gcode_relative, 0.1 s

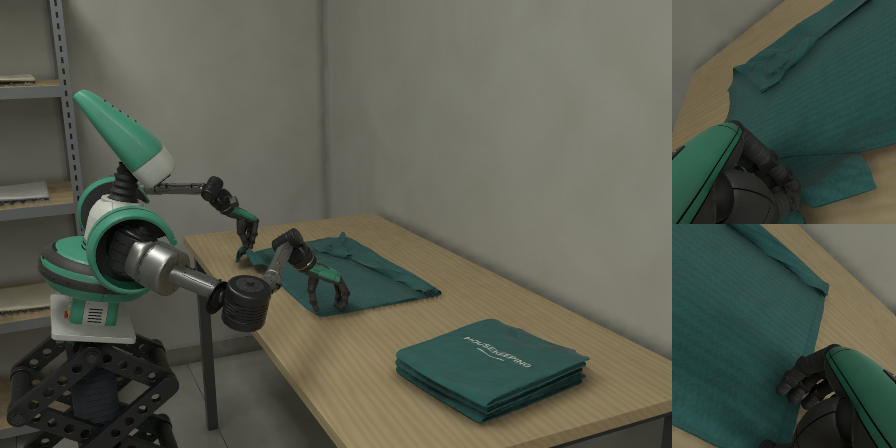R 572 -135 21, 2 1 -100, 100 0 2, 44, tips 15 18 125, 21 76 126, 3 76 125, -13 77 122, -27 78 110. L 485 315 80, 1 0 -100, -97 -24 -1, 0, tips 15 -40 125, 21 -52 126, 5 -49 126, -12 -47 121, -27 -49 110. Base. Camera -59 -1741 707, 37 89 -26, 92 -39 -2

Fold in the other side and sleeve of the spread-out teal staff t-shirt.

T1 G91 G1 X0.1 Y0.0 Z-1.3 A0.0 B0.0 C0.0 S43.7
